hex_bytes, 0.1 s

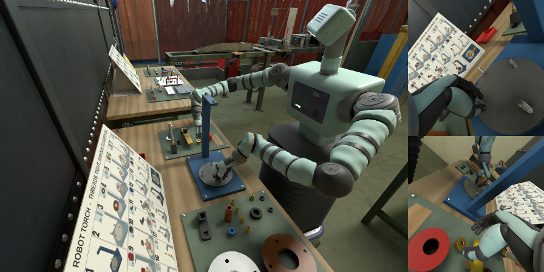R -21 558 872, 0 100 0, -1 0 -100, 37, tips 13 14 104, 20 64 105, 5 64 105. L 81 583 570, -8 100 -5, 96 9 26, 10, tips 13 -29 104, 20 -51 105, 6 -53 105. Base. Camera 624, 1 55 84, 100 -1 0

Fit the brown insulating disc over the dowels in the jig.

8008008008008008008AE800800800800800800800800800800800800800800800BE48008008008008008008008117FF800800800
